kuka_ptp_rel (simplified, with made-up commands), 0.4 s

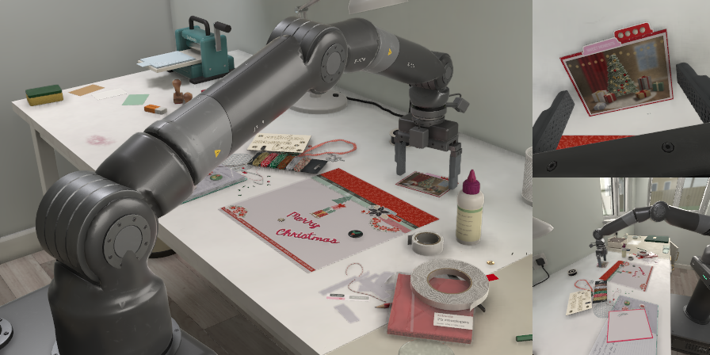R joints -3 68 6 46 -6 66 2, 833 68 21, 0 0 -100, 10 -99 0, 110. Camera -360 -784 702, 60 68 -42, 73 -68 -5

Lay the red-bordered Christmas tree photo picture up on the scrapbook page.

PTP_REL {A1 -0.03, A2 0.55, A3 -0.03, A4 -0.15, A5 -0.01, A6 -0.40, A7 0.01}
